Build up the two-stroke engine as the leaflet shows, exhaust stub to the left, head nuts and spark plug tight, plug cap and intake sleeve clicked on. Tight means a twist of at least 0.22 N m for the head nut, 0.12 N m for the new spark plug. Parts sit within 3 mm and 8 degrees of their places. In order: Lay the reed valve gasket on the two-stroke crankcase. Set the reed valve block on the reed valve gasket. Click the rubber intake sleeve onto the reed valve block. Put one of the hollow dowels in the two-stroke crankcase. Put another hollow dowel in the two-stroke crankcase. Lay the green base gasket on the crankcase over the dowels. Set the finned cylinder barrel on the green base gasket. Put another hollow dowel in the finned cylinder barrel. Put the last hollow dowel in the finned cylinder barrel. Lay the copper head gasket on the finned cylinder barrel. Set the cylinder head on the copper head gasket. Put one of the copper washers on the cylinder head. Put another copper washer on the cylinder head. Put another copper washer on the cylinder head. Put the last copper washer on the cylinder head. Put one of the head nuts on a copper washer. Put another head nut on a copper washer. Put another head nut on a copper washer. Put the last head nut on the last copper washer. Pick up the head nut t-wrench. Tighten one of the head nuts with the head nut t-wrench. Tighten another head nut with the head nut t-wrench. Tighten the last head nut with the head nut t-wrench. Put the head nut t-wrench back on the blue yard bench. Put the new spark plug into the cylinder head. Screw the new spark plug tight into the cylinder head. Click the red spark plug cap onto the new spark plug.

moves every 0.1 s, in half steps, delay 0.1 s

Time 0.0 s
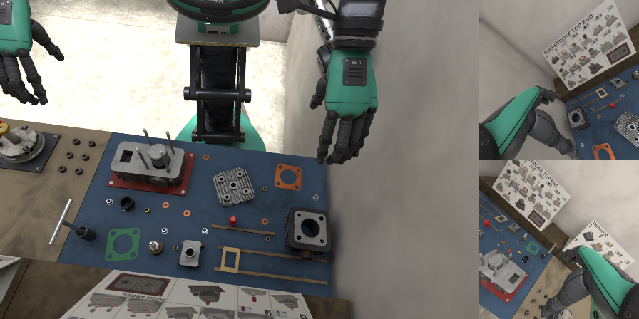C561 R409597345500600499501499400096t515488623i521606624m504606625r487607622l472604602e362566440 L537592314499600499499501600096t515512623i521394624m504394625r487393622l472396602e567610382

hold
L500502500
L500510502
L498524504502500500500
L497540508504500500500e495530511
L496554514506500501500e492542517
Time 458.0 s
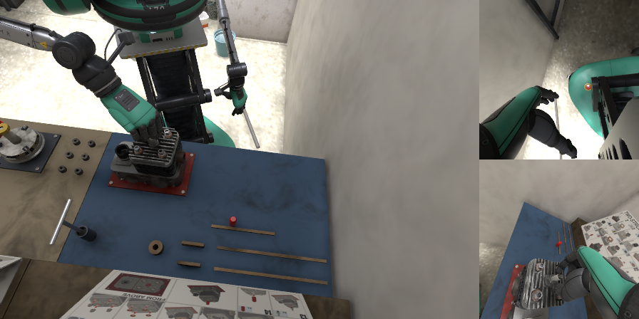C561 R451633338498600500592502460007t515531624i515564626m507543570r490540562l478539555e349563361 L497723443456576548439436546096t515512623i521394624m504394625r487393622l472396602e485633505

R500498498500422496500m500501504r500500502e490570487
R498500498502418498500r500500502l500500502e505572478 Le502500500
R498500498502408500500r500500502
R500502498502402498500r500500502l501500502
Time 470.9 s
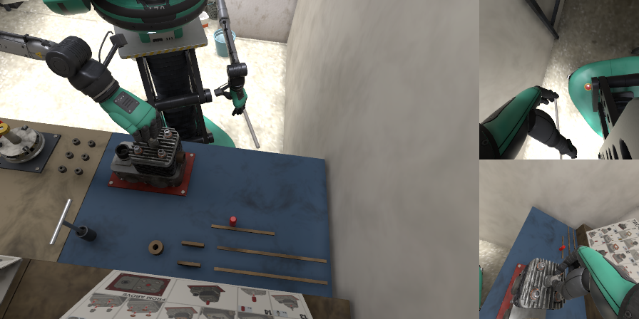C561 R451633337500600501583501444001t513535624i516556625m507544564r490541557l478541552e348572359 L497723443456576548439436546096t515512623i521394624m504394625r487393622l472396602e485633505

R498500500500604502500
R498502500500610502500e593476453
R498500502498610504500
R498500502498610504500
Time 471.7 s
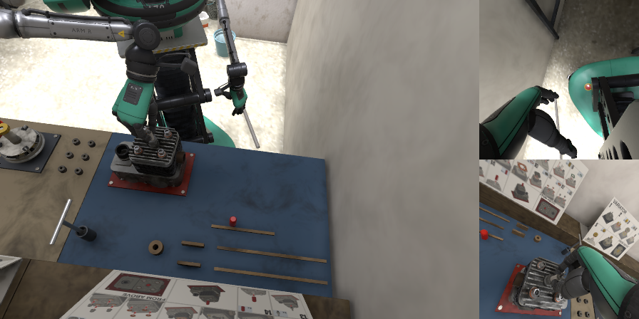C561 R451634337501600501445501416001t514535624i516556625m507545563r490542556l478541551e386561347 L497723442456576548439436546096t515512623i521394624m504394625r487393622l472396602e485633505

R500500504500568504500e564456516
R500498502502540502500
hold
hold
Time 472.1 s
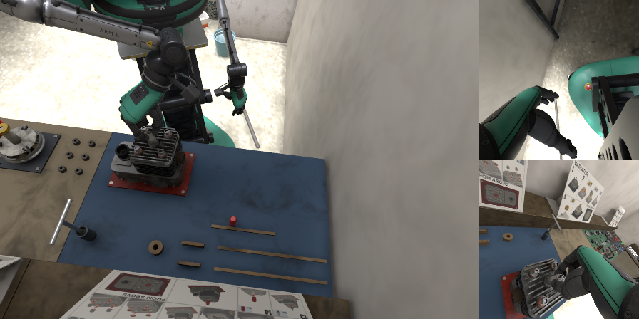C561 R451633337500600500416500446001t514535624i516556625m507545563r490542556l478541551e394555349 L497723443456576548439436546096t515512623i521394624m504394625r487393622l472396602e485633505

hold
R500500504500476500500t502505499i501495499r500501500e489488505
R500500504500448500500t500501500i500499500r500501500
R500500504500420500500t500499500i500501500r500499500
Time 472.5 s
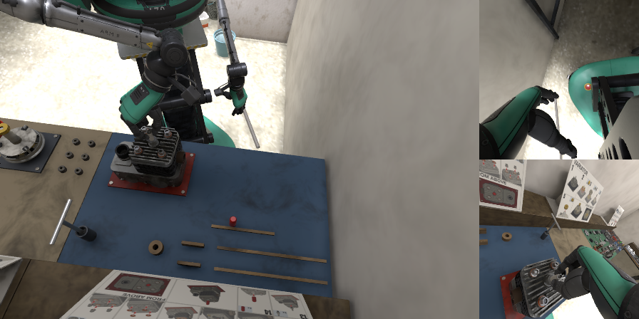C561 R451633337500600500423500437001t515535624i516557626m507545563r490542556l478541551e392554350 L497723443456576548439436546096t515512623i521394624m504394625r487393622l472396602e485633505

R498502502500402498500t499498500i500501499r500499500e428488511
R498500502502392498500t499497500i500501499
R500500502502390500500t500497500i500502500e397502519
R502500500500390500500t500498500i500502500
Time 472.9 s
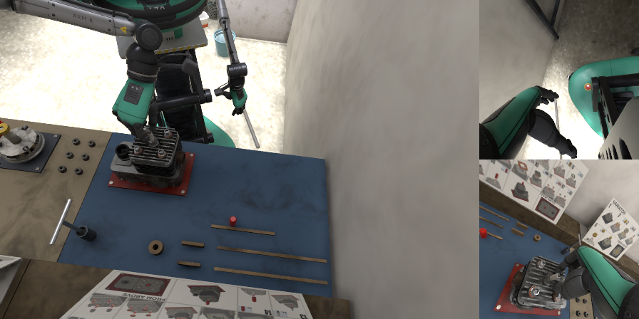C561 R451634338500600501482501402005t515532624i516560625m507545563r490542556l478541551e374553353 L497723443456576548439436546096t515512623i521394624m504394625r487393622l472396602e485633505

R502498502500390498500e385524532
R500498502500392496500i500501500m500500501
R500498500500394496500i500501500m500500502r500500502l500499501e415534536
R500500500500404498500i499501500
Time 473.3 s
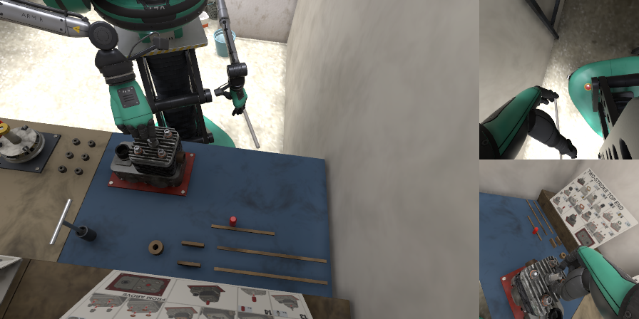C561 R451634338499600501557501418008t515531624i516562626m507545564r490542556l478541551e354559359 L497723443456576548439436546096t515512623i521394624m504394625r487393622l472396602e485633505

R500498498500416498500m500500502r500499504l500500503
R500498498500422498500m500500502r500499504l501499503
R502498498500424496500m500498505r500500504l501499506e478552497
R502498498500422496500m500499504r500500504e488570486
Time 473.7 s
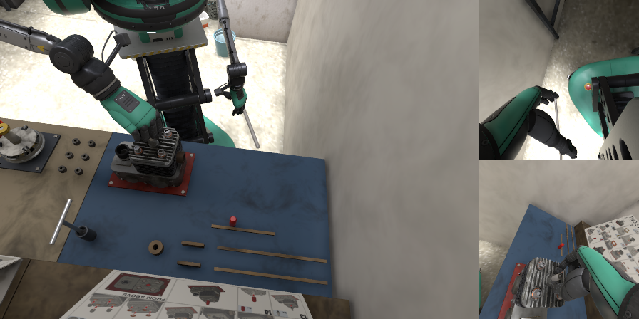C561 R451634338498600500594501467008t515531624i515563626m507545566r490541561l478540554e348565361 L497723443456576548439436546096t515512623i521394624m504394625r487393622l472396602e485633505

R498500498502418498500e503572478 Le502500500
R498498498502410498500m500500502l500500502
R500500500502406498500m499500502r500500502
R502498500500416498500m499500502
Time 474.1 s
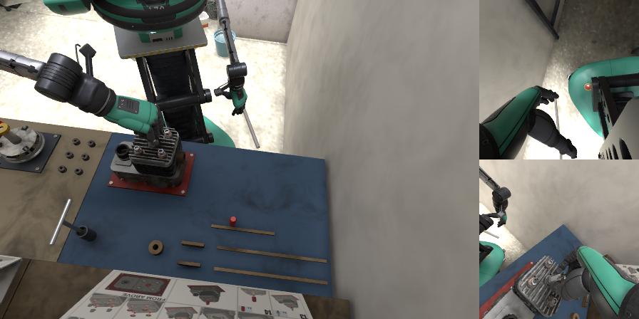C561 R451634338499600500596501528007t515531624i515563626m507543570r490541564l479539559e352576355 L497723443456576548438436546096t515512623i521394624m504394625r487393622l472396602e485633505

R502500500500436498500t500503500i500496500m500500504
R502500500500466500500t500505500i501494500m500500503
Rt500505500i501494500
Rt500500499i501494500
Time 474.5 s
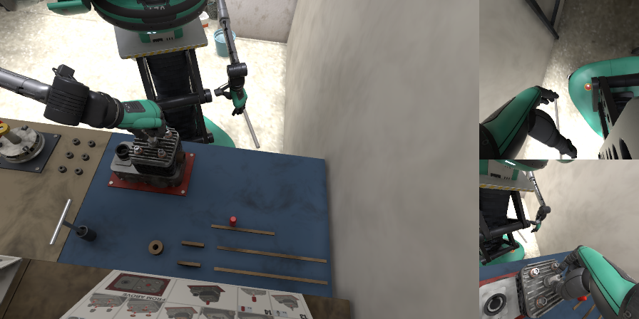C561 R451634338500600500579500562004t515532625i516559626m506543574r491541566l479539559e358578352 L497723443456576548439436546096t515512623i521394624m504394625r487393622l472396602e485633505

Rt500499500i500494500
Rt500504499i500497499
Rt501510498i501494497m500500499r500500499l500500499
Rt502514496i502491495m500500497r499500497l501500497
